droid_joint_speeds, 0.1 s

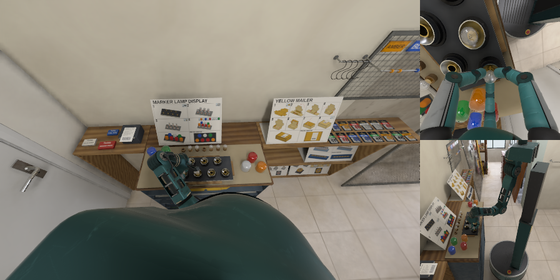R joints -65 11 105 -43 -109 -107, 294 288 75, 1 0 -100, -91 42 0, 19, tips 0 -17 151, 15 9 151, -16 9 152. Torso joints 797. Base. Head 25 55. Camera 94 31 801, 51 25 -82, 43 -90 0

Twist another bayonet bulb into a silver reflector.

[0.01, -0.25, 0.38, 0.25, 0.64, -0.89, 0.87, 0.000, -0.014, 0.002, 0.013, 0.012, 0.003, -0.017, 0.011, 0.002, 0.000, 0.000, 0.000, 0.00, 0.00, 0.00]
